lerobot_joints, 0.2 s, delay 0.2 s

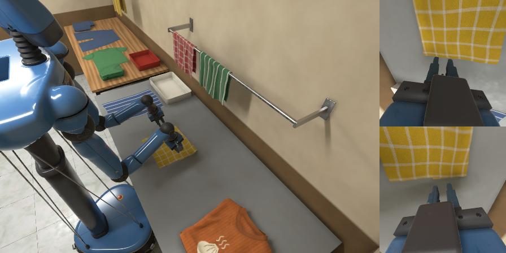R joints -11 5 109 0 -96 -90, 515 -129 106, 30 6 -95, 93 19 30, 22. L joints -12 5 108 0 -96 -90, 517 125 107, 31 -7 -95, -93 19 -31, 22. Torso joints 718. Base. Camera 149 -913 1133, 35 62 -70, 87 -50 -1
{"right_j1.pos": -11.3, "right_j2.pos": 5.4, "right_j3.pos": 108.6, "right_j4.pos": 0.0, "right_j5.pos": -96.3, "right_j6.pos": -90.3, "right_grip.pos": 23, "left_j1.pos": -11.6, "left_j2.pos": 5.5, "left_j3.pos": 108.4, "left_j4.pos": 0.2, "left_j5.pos": -95.7, "left_j6.pos": -90.1, "left_grip.pos": 23, "t1.pos": 717.7, "forward.pos": 0.0, "left.pos": 0.0, "turn_left.pos": 0.0}

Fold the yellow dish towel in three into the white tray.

{"right_j1.pos": -11.2, "right_j2.pos": 5.4, "right_j3.pos": 108.9, "right_j4.pos": 0.0, "right_j5.pos": -96.6, "right_j6.pos": -90.3, "right_grip.pos": 23, "left_j1.pos": -11.7, "left_j2.pos": 5.5, "left_j3.pos": 108.7, "left_j4.pos": 0.1, "left_j5.pos": -96.0, "left_j6.pos": -90.1, "left_grip.pos": 23, "t1.pos": 686.0, "forward.pos": 0.0, "left.pos": 0.0, "turn_left.pos": 0.0}
